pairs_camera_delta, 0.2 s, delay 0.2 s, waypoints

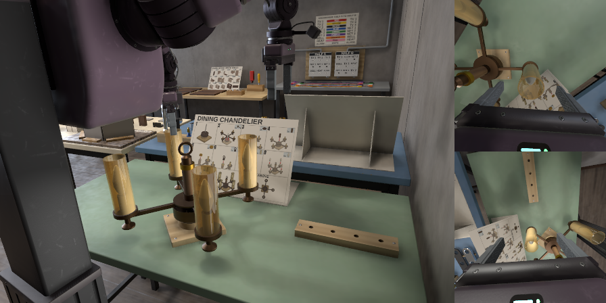R 141 -161 820, 5 94 33, -48 32 -82, 110. L -186 -81 1025, 6 94 32, -25 -30 92, 110. Base. Camera 1308, -5 -94 -33

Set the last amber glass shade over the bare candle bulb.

R: position x=+0 y=+1 z=+0 rotation rx=+0.0 ry=+0.1 rz=-0.1 | L: position x=-51 y=-77 z=-27 rotation rx=+2.8 ry=+37.1 rz=+13.3 | base forward=+0 left=+0 turn_left=+0.0
